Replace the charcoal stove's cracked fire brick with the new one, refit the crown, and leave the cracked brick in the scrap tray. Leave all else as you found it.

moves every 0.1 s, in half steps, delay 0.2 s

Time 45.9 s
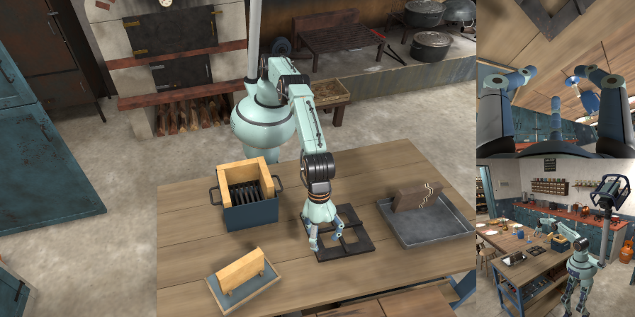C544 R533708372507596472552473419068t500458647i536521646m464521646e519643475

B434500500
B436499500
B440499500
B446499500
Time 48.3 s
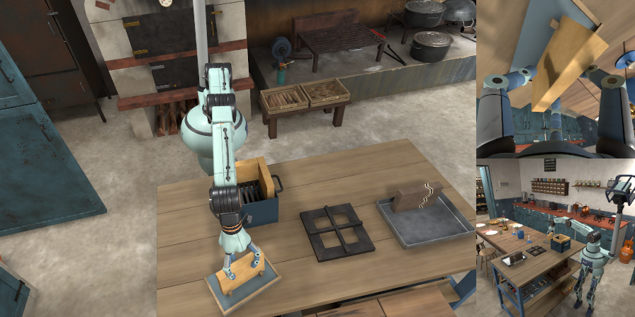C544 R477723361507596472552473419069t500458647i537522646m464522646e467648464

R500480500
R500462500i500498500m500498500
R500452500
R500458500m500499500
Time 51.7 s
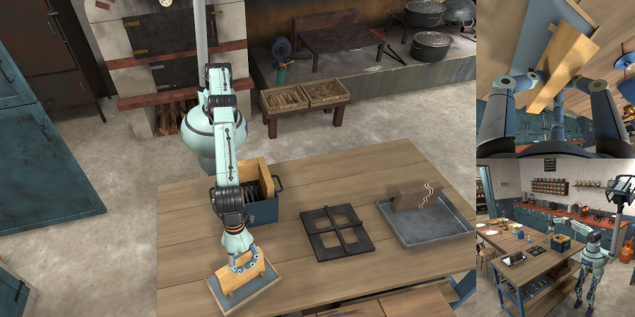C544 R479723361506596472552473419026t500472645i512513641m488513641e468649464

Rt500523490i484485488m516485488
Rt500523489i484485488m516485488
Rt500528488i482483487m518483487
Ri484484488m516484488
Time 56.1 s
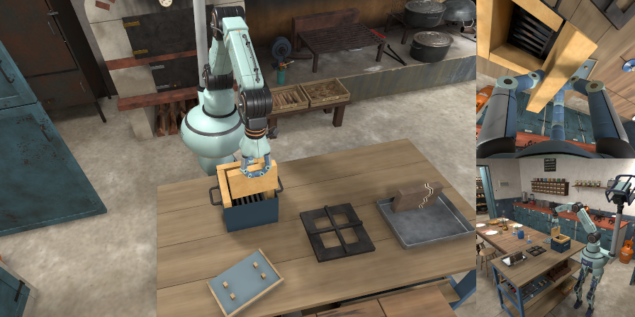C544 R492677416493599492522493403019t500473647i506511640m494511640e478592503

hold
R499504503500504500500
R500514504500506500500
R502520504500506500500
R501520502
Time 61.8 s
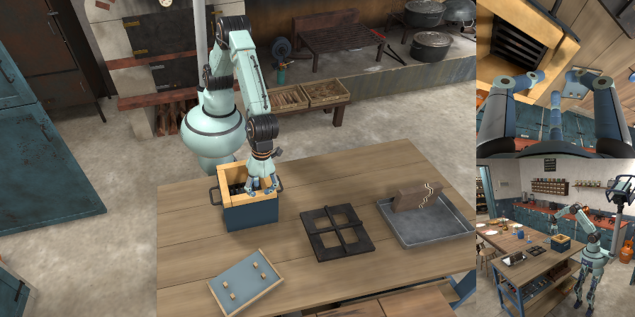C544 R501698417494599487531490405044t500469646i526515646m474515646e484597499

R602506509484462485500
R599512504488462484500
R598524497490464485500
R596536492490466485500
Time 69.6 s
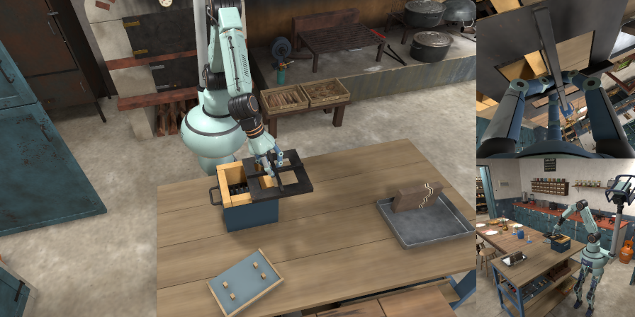C544 R504692433535590476575457449013t500490644i516505647m483505647e472583517

R427498524
R449496518
R468492511
R481492507
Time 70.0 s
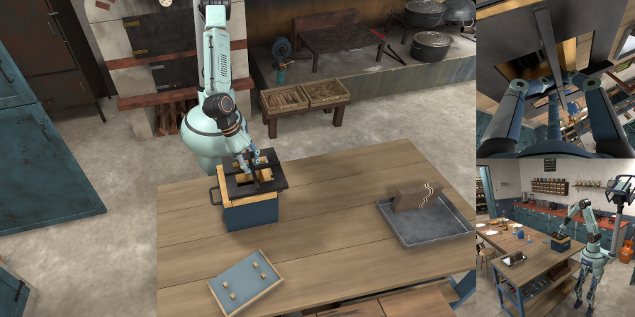C544 R486693438536590476575457450013t500490644i516505647m483505647e467581520

R487492506
R491492504
hold
hold
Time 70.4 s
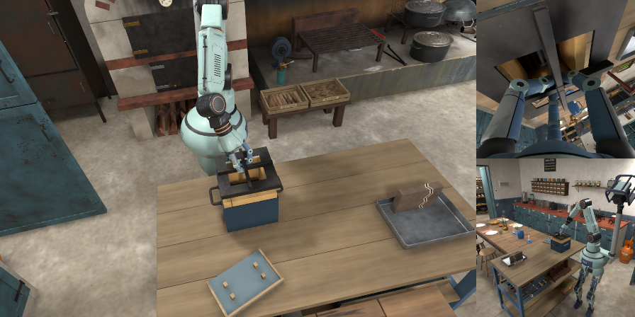C544 R482693439535591476575458450013t500490644i516505647m483505647e466581520

hold
hold
R496500502501498502500
R497512499502498504500
R498518496502498504500
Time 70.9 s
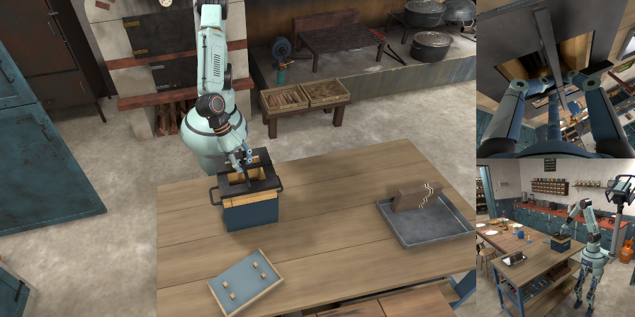C544 R482693439535591477575458450013t500490644i516505647m483505647e466581519

R498518496502496504500
R496516502
R497512504500500500500
R497510504
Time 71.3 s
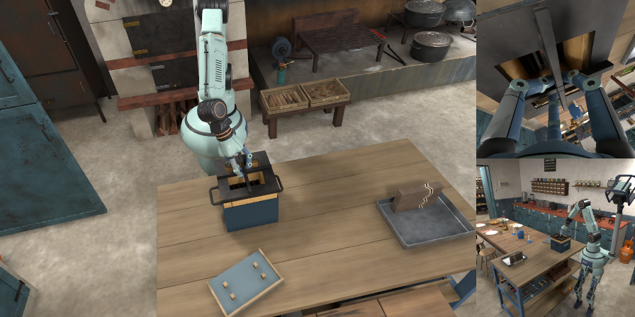C544 R482699438532592479578462451013t500490644i516505647m483505647e466583515

R499508503
hold
hold
R501502502500500500500t500516490i472486481m527488482
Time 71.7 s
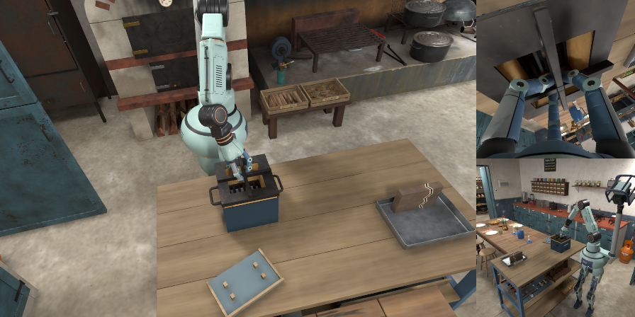C544 R482703438532592479578462450013t500490644i516505647m483505647e466584513

Rt500506497i490495495m510496495
Rt500499500i501500500m499500500
Rt500497500i503501500m497501500
Rt500495500i504502500m496502500
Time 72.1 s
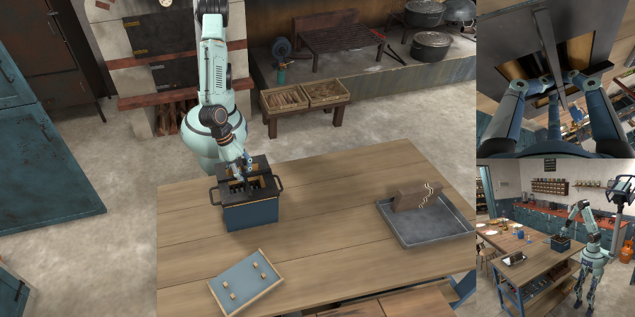C544 R482703438532592479578462450015t500490644i516506647m482505647e466584512

Rt500485501i508507499m492507499
R500500500t500483502i507507499m493509500
Rt500490501i504505499m496507500
Rt500497501i500502500m500503500
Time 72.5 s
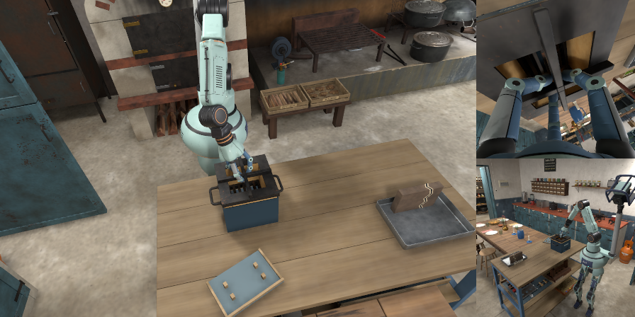C544 R482703438532592479578462450031t500479645i522510647m476509646e466584512

Rm501502500
hold
R499500503m502502500
R495500504
R495500504
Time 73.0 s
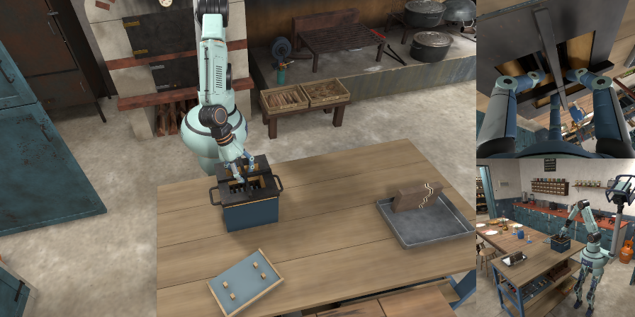C544 R482703438532592479578462450040t500473647i524513647m474514647e466584512

R495500503
R496500502
Rm501499500
Rm501498500
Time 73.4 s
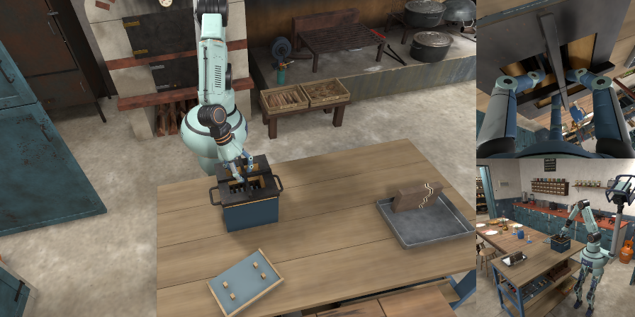C544 R481703439532592479578462450040t500473647i524513647m476516647e466584513

hold
R500498500t500494500i505503500m495502500
R500492500t500484500i514508500m487507500
R500480500t500486500
R500462500
R500444500m496502500
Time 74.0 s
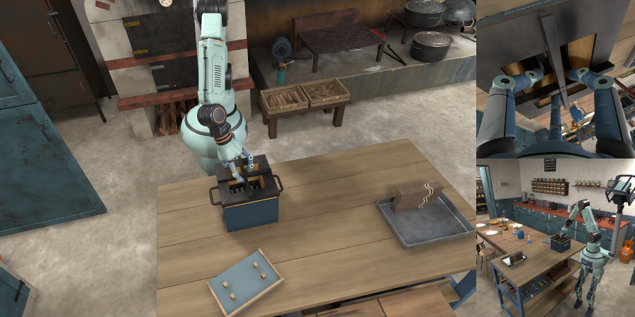C544 R481702439532592479578462450058t500462647i532518647m469518647e466583514

R500428500
R500418500
R500422500
R500436500
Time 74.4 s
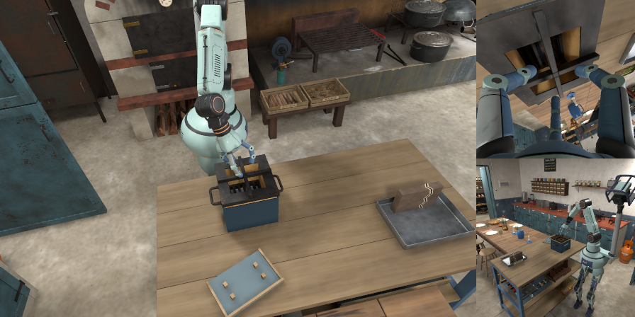C544 R481689439532592479578462450070t500457647i537521647m463521647e466580523

R501456497
R501472497
hold
R500498500
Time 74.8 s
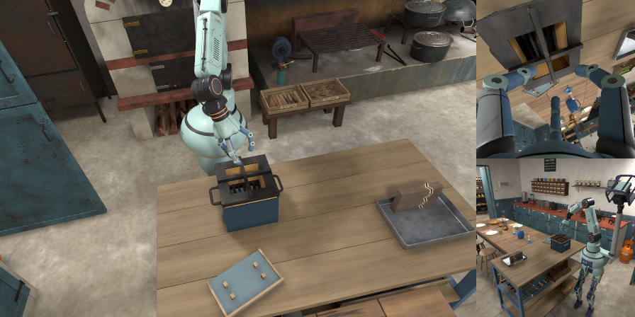C544 R481677439532592479578462450070t500457647i537521647m463521647e466578528

hold
hold
hold
hold
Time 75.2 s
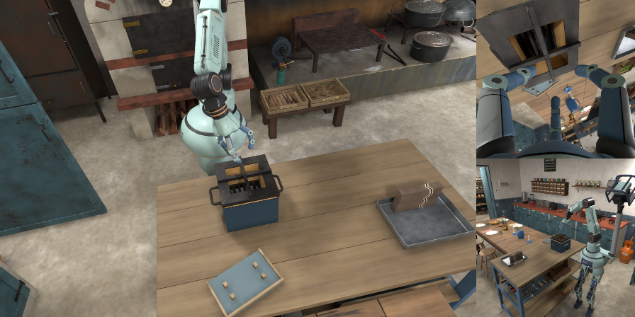C544 R481676439532592479578462450070t500457647i537521647m463521647e466578528

hold
hold
hold
hold
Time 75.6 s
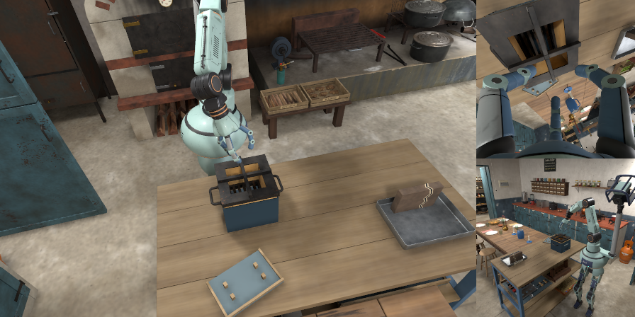C544 R481676439532592479578462450070t500457647i537521647m463521647e466578528

hold
hold
hold
hold
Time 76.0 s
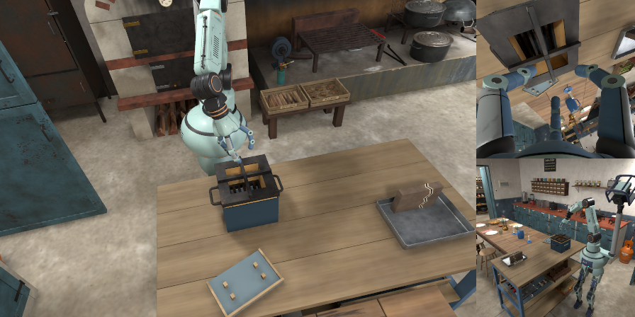C544 R481676439532592479578462450070t500457647i537521647m463521647e466578528

done
